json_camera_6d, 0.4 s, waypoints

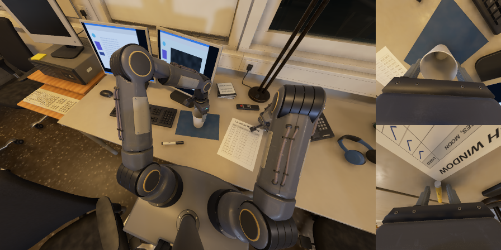R 504 23 802, 46 29 84, -39 -78 48, 42. L 71 -61 750, 3 58 81, -44 -72 53, 80. Camera 717, 0 -53 -85
{"right": {"position": [0.504, 0.023, 0.802], "rotation": [-0.796, 0.552, 0.250, -0.392, -0.783, 0.482], "gripper": 0.042}, "left": {"position": [0.071, -0.061, 0.750], "rotation": [-0.898, 0.374, -0.230, -0.438, -0.723, 0.534], "gripper": 0.080}}

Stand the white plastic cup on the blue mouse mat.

{"right": {"position": [0.504, 0.024, 0.805], "rotation": [-0.797, 0.549, 0.251, -0.388, -0.785, 0.483], "gripper": 0.042}, "left": {"position": [0.071, -0.060, 0.752], "rotation": [-0.899, 0.374, -0.229, -0.438, -0.724, 0.533], "gripper": 0.077}}
